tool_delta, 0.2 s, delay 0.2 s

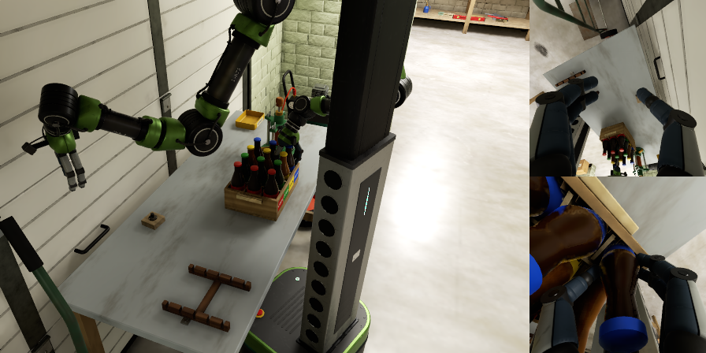R 112 925 1468, 1 100 1, 87 -2 49, 46, tips 0 -31 144, 12 32 146, -12 33 146. L -477 628 903, 0 100 0, -63 0 78, 54, tips 0 36 146, 12 -35 147, -12 -35 147. Base. Camera 1040, 1 56 83, 100 -2 0

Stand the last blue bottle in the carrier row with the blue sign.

R499500491500500501506t500497500i500503500m500502500 L500500500500500500501t500500500i500501500m500499500 B500500500
